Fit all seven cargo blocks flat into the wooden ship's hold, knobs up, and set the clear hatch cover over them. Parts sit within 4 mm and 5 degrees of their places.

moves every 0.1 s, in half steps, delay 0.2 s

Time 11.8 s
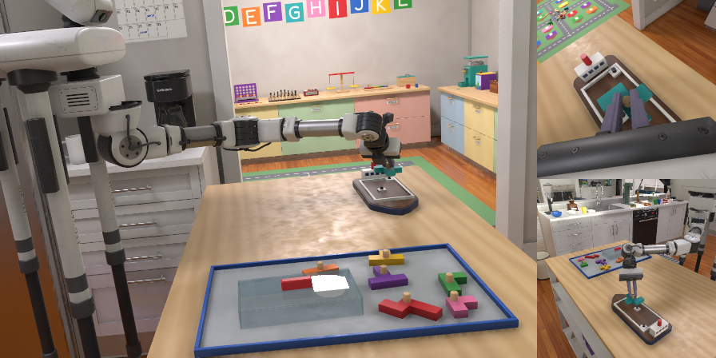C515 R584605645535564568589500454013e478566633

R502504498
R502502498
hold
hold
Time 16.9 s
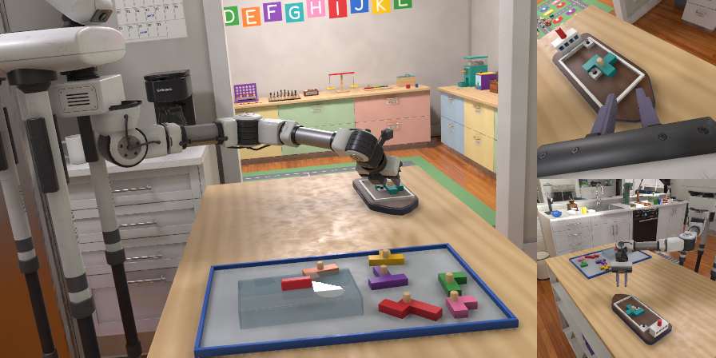C515 R578609609546563563581499442030e481564629

R474496371502516500500e522474445
R474494371502518500500
R474496369500518500500
R474498369500516500500
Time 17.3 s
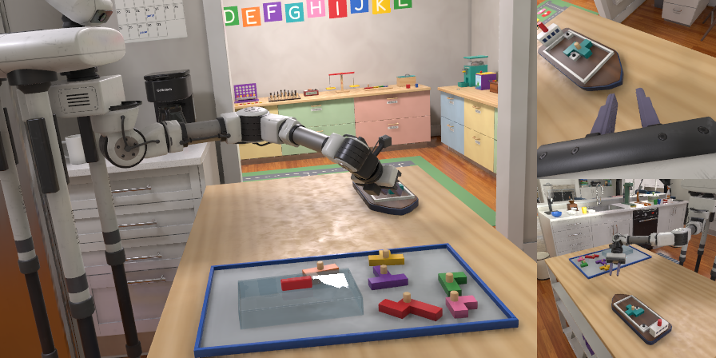C515 R572608582553562558574500433030e485559619

R474498369500516500500
R474498369502516500500
R474500371502518498500
R474500371500518498500
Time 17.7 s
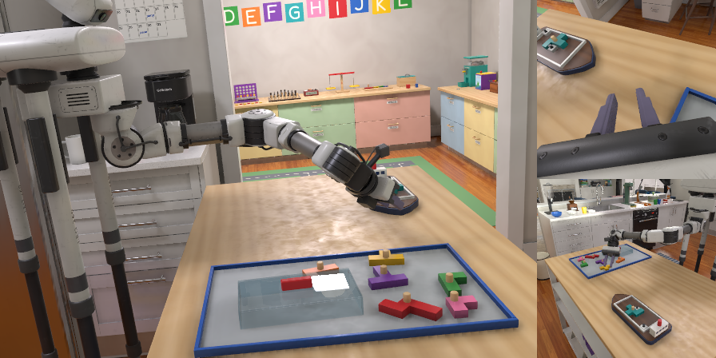C515 R566607551561561551564500423030e490559600

R474500371500516498500
R474500369500516500500
R472502369500518500500
R472504369500518498500
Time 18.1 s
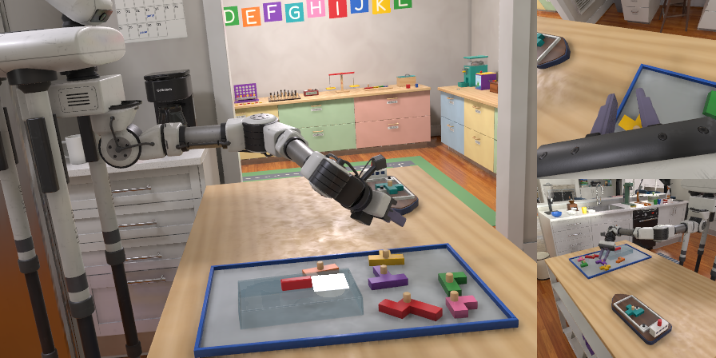C515 R562607527567560544555500417030e491560587

R472504369502518498500e481486398
R474506369502518498500
R475504373500516498500
R475510387500514500500
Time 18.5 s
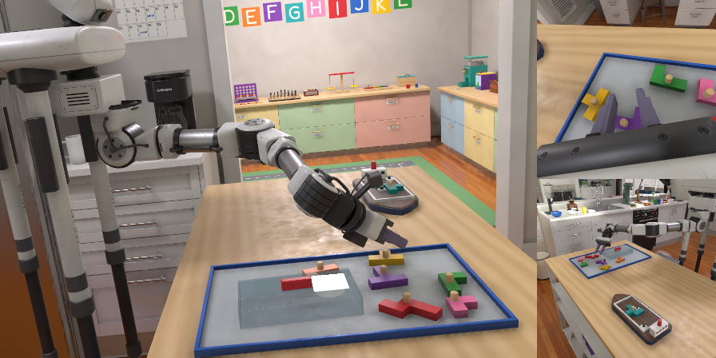C515 R555608496573559535543500410030e486559560

R480512404500514500500
R485514430500510498500
R490514455500506498500
R496512478
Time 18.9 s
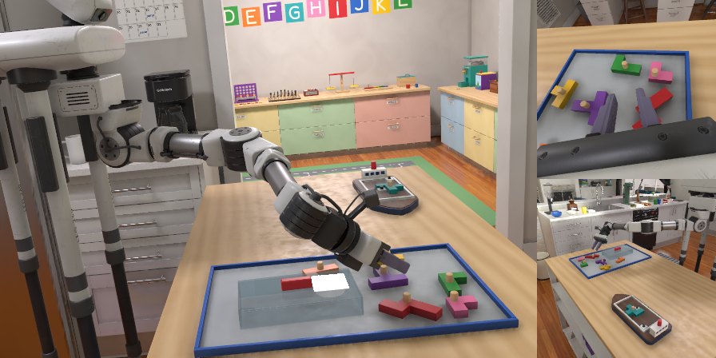C515 R551611476576559528535500406030e479562543

R499510492
R500508500
hold
hold
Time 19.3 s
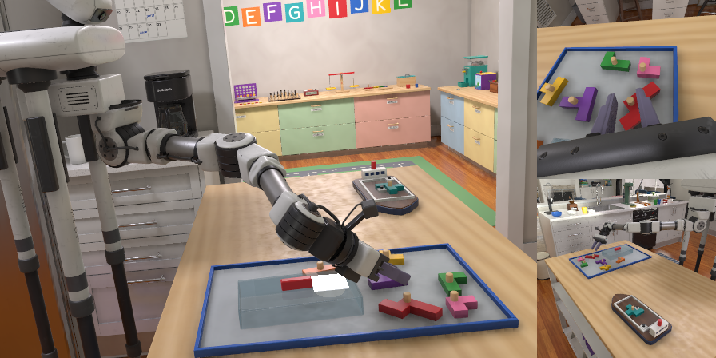C515 R551613473576558527534500406030e477563540

hold
R515514505
R528530509
R526542507
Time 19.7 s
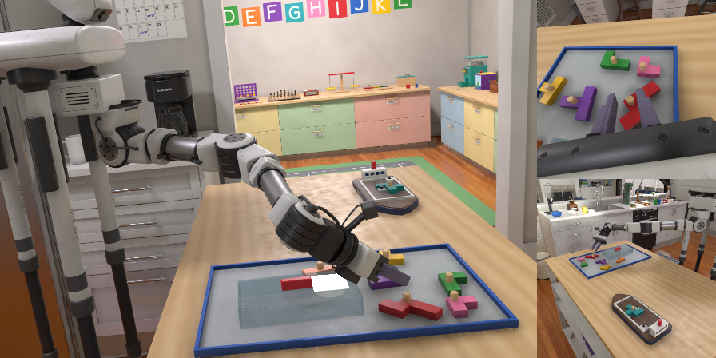C515 R551613473576559527534500406030e477563541

R513542502500502500500
R502534500
R500520500
R500510500
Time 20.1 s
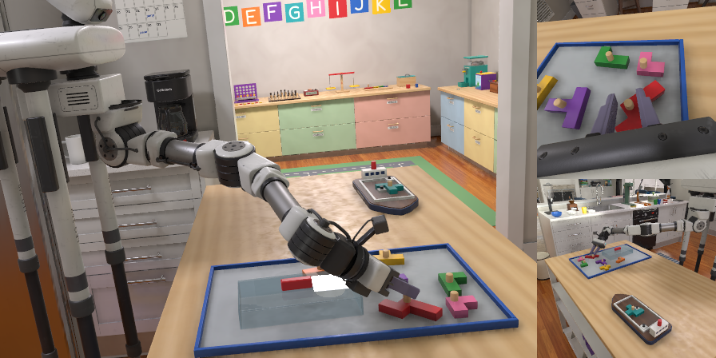C515 R555622474576559527533500406030e476568539

hold
R500500500
R500498500500500500470
hold
R500500500
